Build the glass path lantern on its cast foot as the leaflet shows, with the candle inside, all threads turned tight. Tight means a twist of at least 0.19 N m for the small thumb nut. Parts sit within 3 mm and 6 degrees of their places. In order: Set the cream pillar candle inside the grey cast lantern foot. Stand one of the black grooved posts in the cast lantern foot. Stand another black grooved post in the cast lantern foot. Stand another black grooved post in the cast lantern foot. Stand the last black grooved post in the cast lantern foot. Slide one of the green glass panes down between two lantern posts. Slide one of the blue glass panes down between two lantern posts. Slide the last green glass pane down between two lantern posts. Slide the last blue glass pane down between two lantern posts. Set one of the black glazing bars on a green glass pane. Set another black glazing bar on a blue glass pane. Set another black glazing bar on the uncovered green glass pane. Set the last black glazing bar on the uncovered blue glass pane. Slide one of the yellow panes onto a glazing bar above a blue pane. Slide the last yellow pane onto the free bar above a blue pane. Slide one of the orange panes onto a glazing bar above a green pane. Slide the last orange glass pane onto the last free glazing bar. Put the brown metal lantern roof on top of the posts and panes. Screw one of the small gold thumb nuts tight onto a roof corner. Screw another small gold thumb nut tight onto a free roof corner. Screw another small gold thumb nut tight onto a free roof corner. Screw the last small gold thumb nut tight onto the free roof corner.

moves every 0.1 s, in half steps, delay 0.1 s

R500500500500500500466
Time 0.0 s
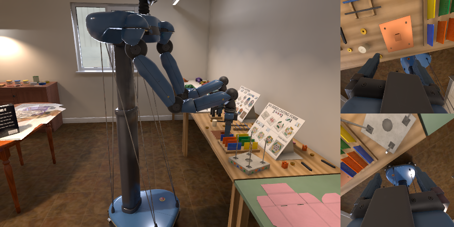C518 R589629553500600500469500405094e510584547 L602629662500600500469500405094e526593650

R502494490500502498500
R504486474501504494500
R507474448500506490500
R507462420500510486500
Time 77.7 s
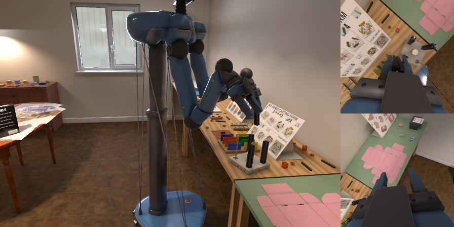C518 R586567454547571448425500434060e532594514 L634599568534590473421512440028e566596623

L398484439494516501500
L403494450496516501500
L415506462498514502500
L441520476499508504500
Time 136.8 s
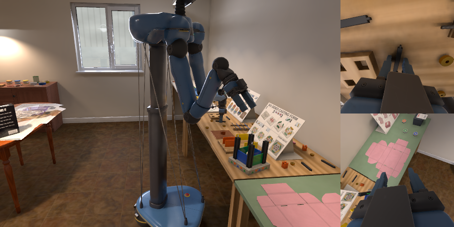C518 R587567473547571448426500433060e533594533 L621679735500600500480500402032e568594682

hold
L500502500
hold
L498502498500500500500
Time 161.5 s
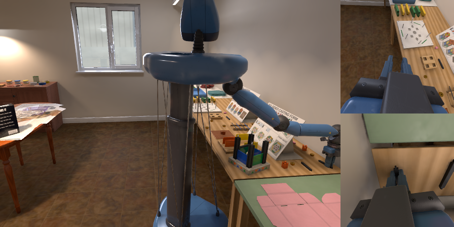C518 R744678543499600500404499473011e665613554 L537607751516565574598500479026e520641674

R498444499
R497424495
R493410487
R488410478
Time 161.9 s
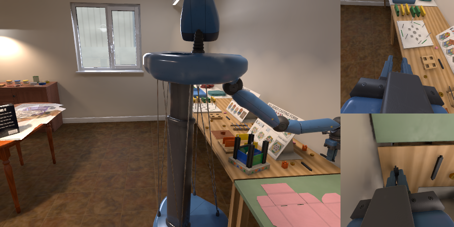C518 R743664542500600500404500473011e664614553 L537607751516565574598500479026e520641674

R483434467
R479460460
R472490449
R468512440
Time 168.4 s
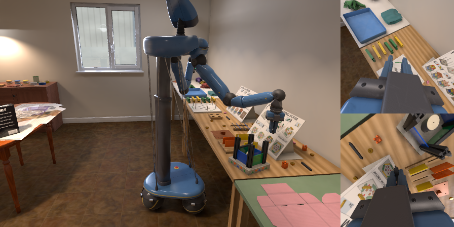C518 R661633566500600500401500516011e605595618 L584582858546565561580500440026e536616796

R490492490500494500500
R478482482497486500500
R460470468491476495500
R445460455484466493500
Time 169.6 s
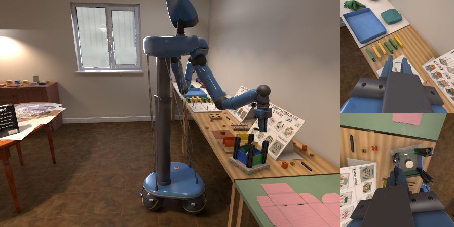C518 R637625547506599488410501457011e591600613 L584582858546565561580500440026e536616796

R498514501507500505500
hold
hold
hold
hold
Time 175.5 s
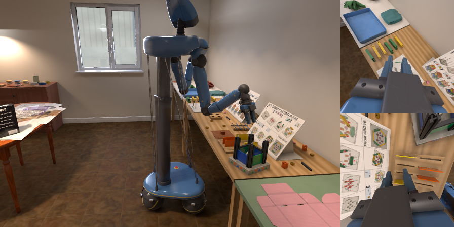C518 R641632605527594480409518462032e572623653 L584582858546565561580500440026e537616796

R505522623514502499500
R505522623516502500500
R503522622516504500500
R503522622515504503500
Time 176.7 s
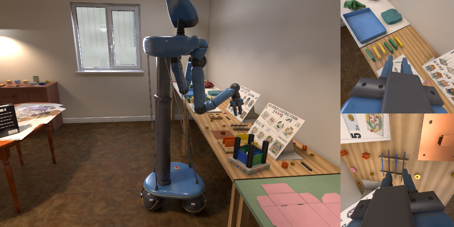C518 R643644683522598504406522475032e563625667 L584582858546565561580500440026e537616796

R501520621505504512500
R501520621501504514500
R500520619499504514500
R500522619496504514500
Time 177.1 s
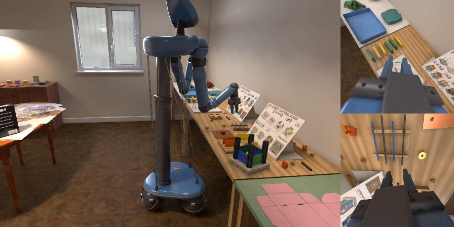C518 R644649713512599506403513479032e572623674 L584582858546565561580500440026e537616796

R500522619493504516500
R500524619493506514500
R500528617496506508500
R503534607500504503500
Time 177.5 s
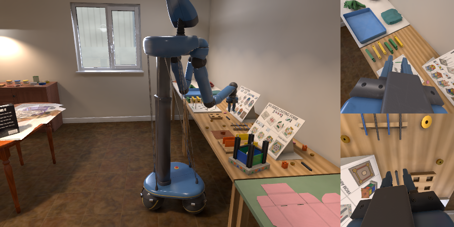C518 R644654739501600500402501482032e584617689 L584582858546565561580500440026e537616796

R503540591501504502500
R501542561
R501542533502502499500
R500540513
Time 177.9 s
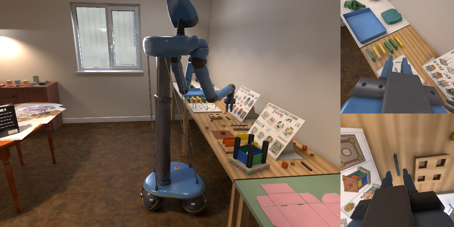C518 R644662758499600499401499485032e589610701 L584582858546565561580500440026e537616796

R500532503
R500518500
hold
hold
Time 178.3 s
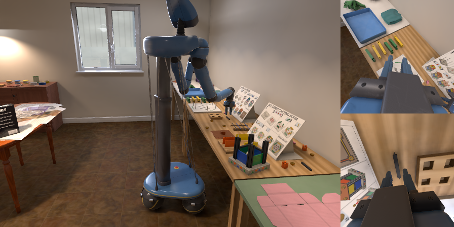C518 R644669760500600500401500486032e589610702 L584582858546565561580500440026e537616796

hold
hold
R499508493
R500518490
R499530493
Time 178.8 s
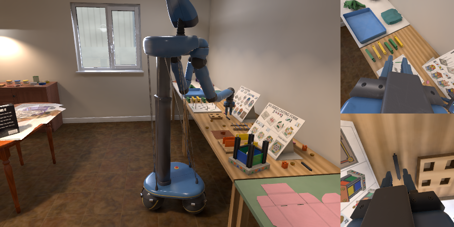C518 R644671759500600500401500486032e589610701 L584582858546565561580500440026e537616796

R499538498
R500532500
R500520500
hold
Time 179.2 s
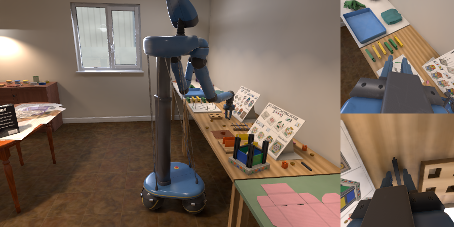C518 R644678758500600500401500486032e589610701 L584582858546565561580500440026e537616796

R500502500
R500500500500500500468
hold
R500500500
hold
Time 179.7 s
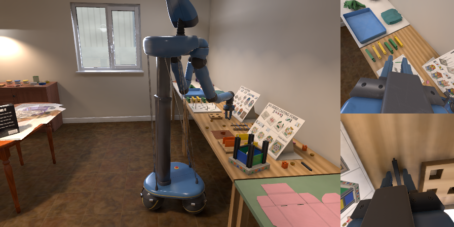C518 R644679758500600500401500486030e589610701 L584582858546565561580500440026e537616796

hold
hold
hold
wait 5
R499484498500502500500
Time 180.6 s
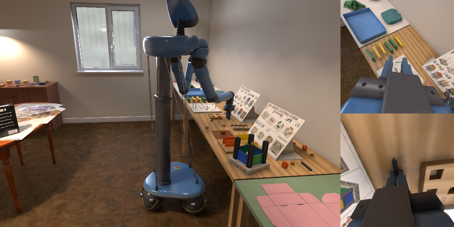C518 R644679759500600500401500486011e589610701 L584582858546565561580500440026e537616796

R498468494
R498458473500506500500
R497454446498512501500
R494454417498518501500
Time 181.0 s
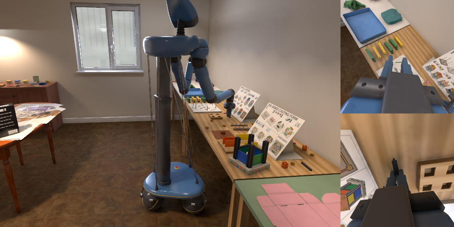C518 R644671754500600500401500489011e588612699 L584582858546565561580500440026e537616796

R493456394497520500500
R493462381497520500500
R492466377498518501500
R493470376499518498500
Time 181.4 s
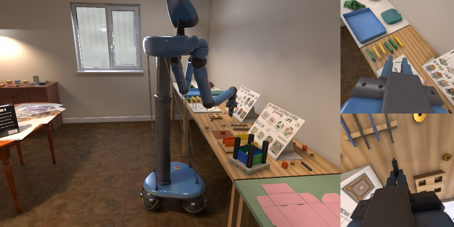C518 R642662731500600500400500504011e581619686 L584582858546565561580500440026e537616796

R493472376499520496500
R495472377501518492500
R495472377503518487500
R495472377501518486500
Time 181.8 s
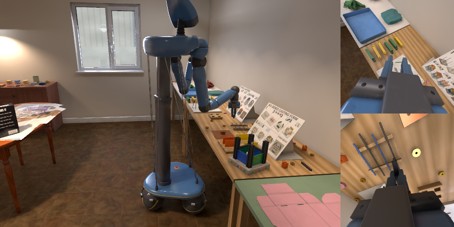C518 R641655704505600501402505518011e571624673 L584582858546565561580500440026e536616796

R496472376500518487500
R496472373497518490500
R496472373494520489500
R495472375493520488500
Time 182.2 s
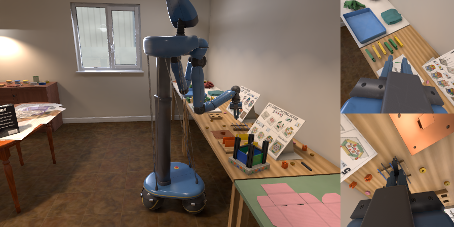C518 R640649676514599500406514532011e561625666 L584582858546565561580500440026e536616796

R495472375492518491500
R495472372491518492500
R495472372490520490500
R495472372489520493500
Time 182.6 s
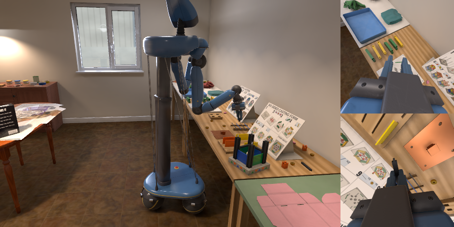C518 R638643649521597493413522544011e557625664 L584582858546565561580500440026e536616796

R494472370488520495500
R492472371488518495500
R494472373489518496500
R494470370489520499500
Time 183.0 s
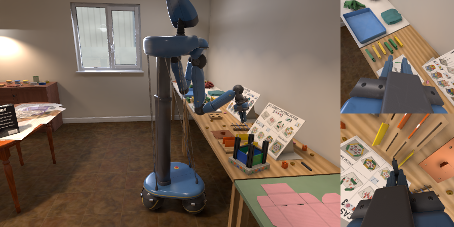C518 R636636621524595482421530554011e562625661 L584582858546565561580500440026e536616796

R492470371490520500500
R492472371493520501500
R491472373493520501500
R491470373494518502500
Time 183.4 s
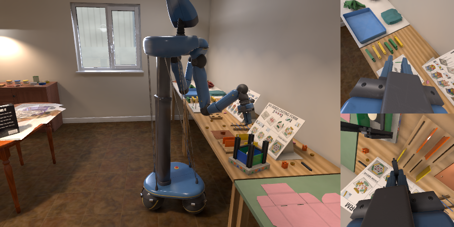C518 R635631597521594475429533562011e572623651 L584582858546565561580500440026e536616796

R491470373497518503500
R491472373499520506500
R489474374502520506500
R489476374506520508500
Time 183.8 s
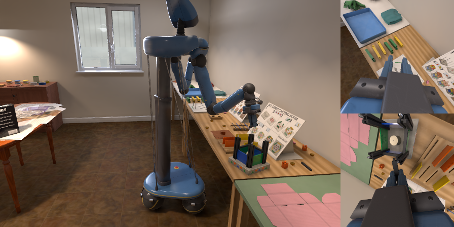C518 R632624566513595471439531573011e581616635 L584582858546565561580500440026e536616796

R489478377512520508500
R489488390519520513500
R489498405524520516500
R491508432526518515500
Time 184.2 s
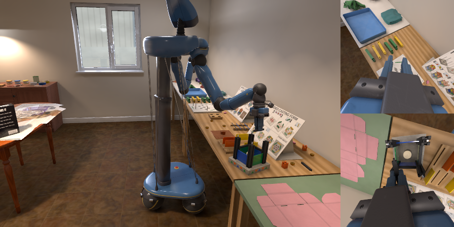C518 R630621541501598482448516584011e589602614 L584582858546565561580500439026e536616796

R492520460523514512500
R495528481514508507500
R499528496
R498520501
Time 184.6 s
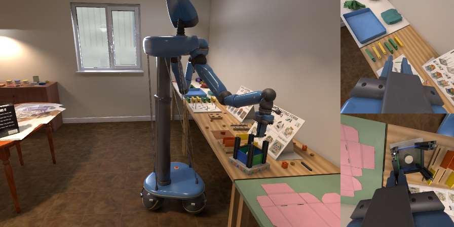C518 R628626533492600496455500590011e593588601 L584582858546565561580500440026e536616796

hold
R500500500501500502500
hold
hold
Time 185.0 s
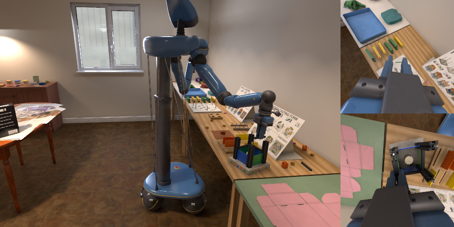C518 R628628533492600496455500590011e593588602 L584582858546565561580500440026e537616796

hold
hold
hold
R500510500
R500520500499502498500
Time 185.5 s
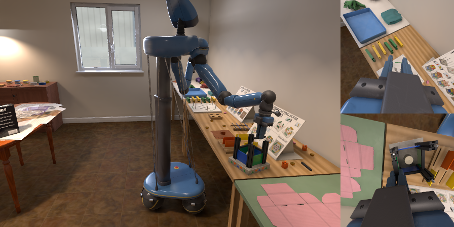C518 R628628533492600496455500590011e593588602 L584582858546565561580500440026e537616796

R500524500
R500524500
R500522500
R501518502
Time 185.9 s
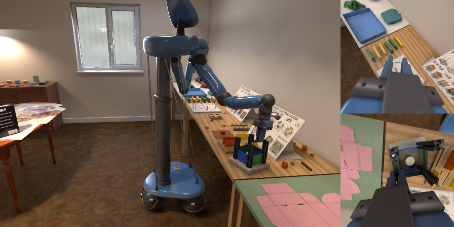C518 R628633533492600496456500590011e592589602 L584582858546565561580500440026e537616796

R501510502
R503506500500498497500
R501506502502500493500
R498510501505500491500
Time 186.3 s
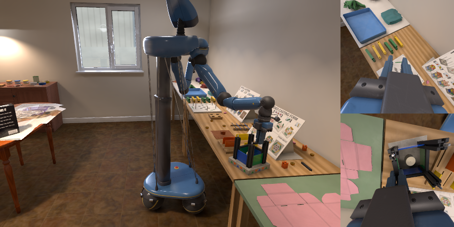C518 R629636533494600496456501590011e592590603 L584582858546565561580500440026e537616796

R499514498505500491500
R499514498505500493500
R499508498502500496500
R500502500
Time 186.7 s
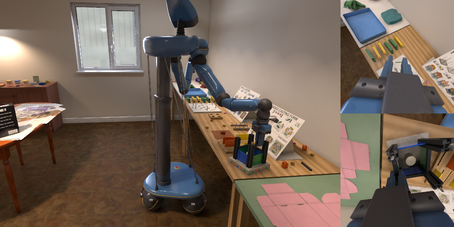C518 R629639533499600500456500590011e590591602 L584582858546565561580500440026e537616796

hold
hold
R500510500
R499526498
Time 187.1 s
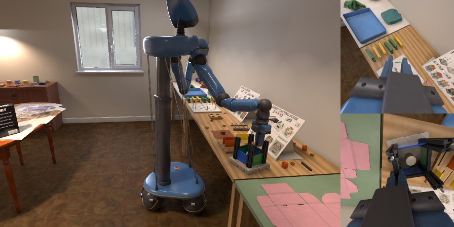C518 R629639533500600500456501590011e590591602 L584582858546565561580500440026e537616796

R499542498
R500552500
R500546500
R500534500
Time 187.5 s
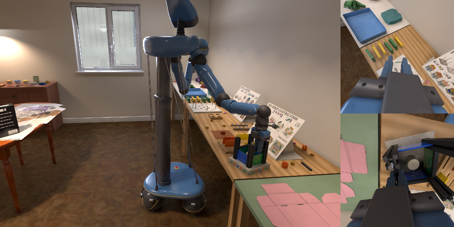C518 R629649533500600500456500590011e589592603 L584582858546565561580500440026e537616796

R498524501
R498516501
R500508500
hold
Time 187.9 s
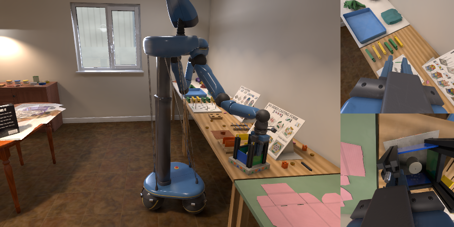C518 R629654533500600500456500590011e589592603 L584582858546565561580500440026e537616796

R500500500
hold
R500500500500500500515
hold
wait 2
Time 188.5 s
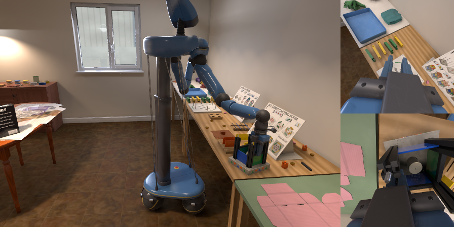C518 R629654533500600500456500590011e589592603 L584582858546565561580500440026e537616796

hold
hold
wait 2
R500480500
R500458500
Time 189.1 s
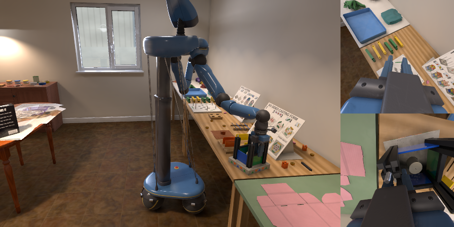C518 R629654533500600500456500590026e589592603 L584582858546565561580500440026e537616796

R498430501
R498408501
R500406500
R503418503
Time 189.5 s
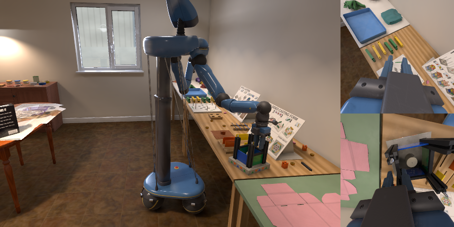C518 R629640533500600499456501590026e589591603 L584582858546565561580500440026e537616796

R510438515499500498500
R523458531495500494518
R544472557489500486500
R561480580482500481500
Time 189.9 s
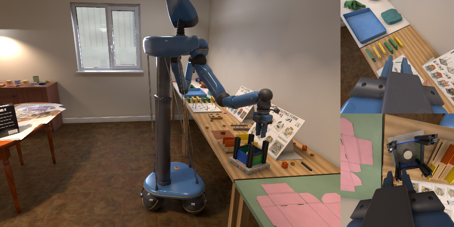C518 R631625537503600497456504590026e591592604 L584582858546565561580500440026e537616796

R569492596484500484500
R571500602491500486500
R573504604495498488500
R570506600
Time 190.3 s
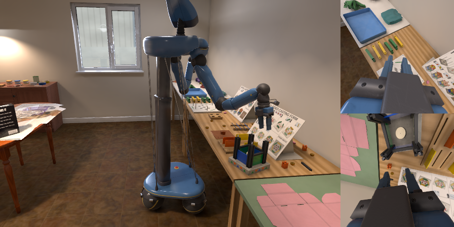C518 R646623557515598486457519588044e592603619 L584582858546565561580500440026e537616796

R564506593499500496500
R555506582
R538502559502500499500
R522502536
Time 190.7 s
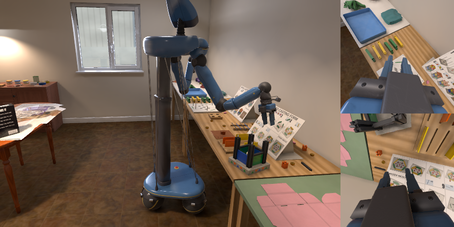C518 R660624577519597484458522588044e596608630 L584582858546565561580500440026e537616796

R510500515502500499500
R503500503
hold
hold
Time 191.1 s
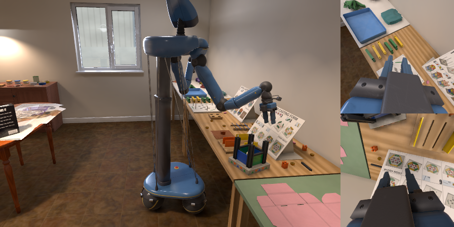C518 R663624582519597485458522588044e597608632 L584582858546565561580500440026e537616796

hold
B499497500
B498491500
B497484500
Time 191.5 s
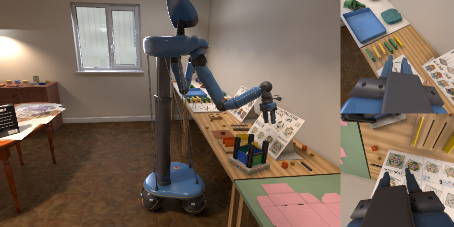C518 R664624582519597485458522588044e597608632 L584582858546565561580500440026e537616795

B496477499
B495471499
B494467499
B493463499
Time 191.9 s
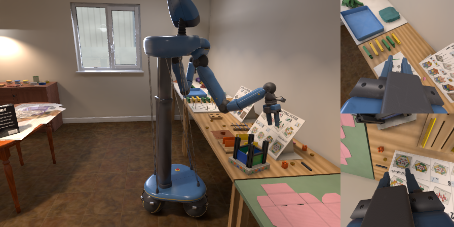C518 R666624570519597485458522588044e599608622 L587582847546565561580500439026e539616786

B492458499
B491455499
B491453499
B490451498
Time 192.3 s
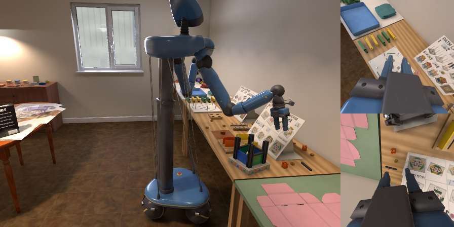C518 R669624551519597485459522588044e603608604 L591582827546565560579500439026e543616767

B490449498
B490449499
B491451499
B491453498
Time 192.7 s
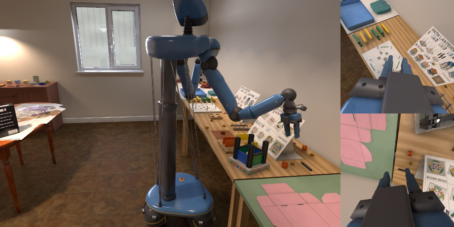C518 R673624527519597485459522589044e607608581 L596582804547565560579500439026e548616745

B491455498
B492458499
B493461499
B494466499
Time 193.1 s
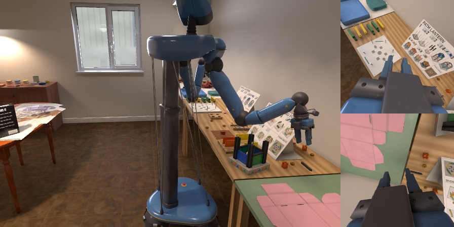C518 R677624507519597485459522589044e611608560 L601582784547565560579500438026e552616724

B494471499
B495477500
B497483500
B498490500
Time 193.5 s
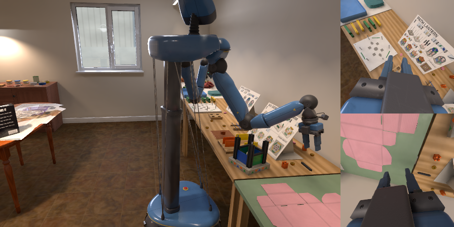C518 R679625494519597485459521589044e613608546 L604582771547565560579500438026e555616711

hold
hold
hold
hold
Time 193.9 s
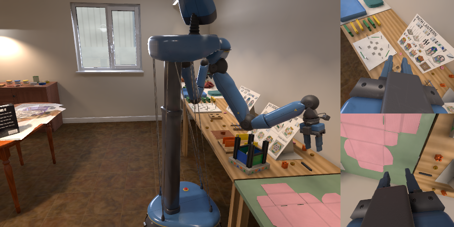C518 R679624493519597485460522589044e614608544 L604582770547565560579500438026e556616708

hold
hold
hold
hold
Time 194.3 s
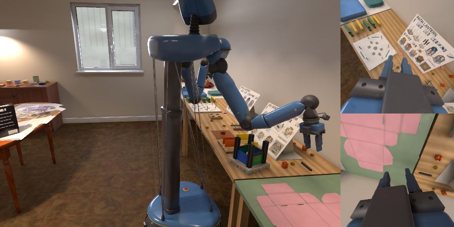C518 R679624493519597485460522589044e614608544 L604582770547565560579500438026e556616708

hold
R507506515501492502500
R518516527503482503500
R533530545502470506500
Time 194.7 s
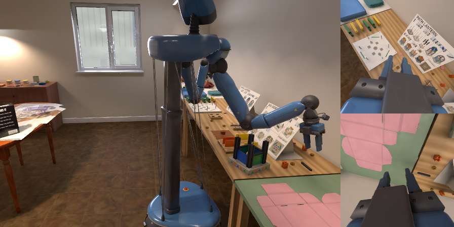C518 R680625495519597487455521587044e614608544 L604582770547565560579500438026e556616708

R545542562504458507500
R552550576505450509500
R557552585503446510500
R558554587502444512500
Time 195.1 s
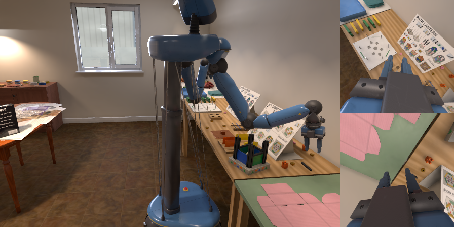C518 R691635509516599495428515568044e617608549 L604582770547565560579500438026e556616708

R556556584501444510500
R556558581501442510500
R553560578499442511500
R550562571498444510500
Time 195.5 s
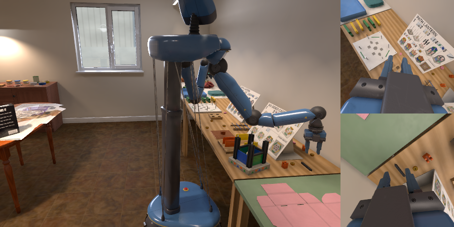C518 R703648528507600501405507530044e625605555 L604582770547565560579500438026e556616708

R543564563497446508500
R528560542498458507500
R514554520498474504500
R505542503498488501500
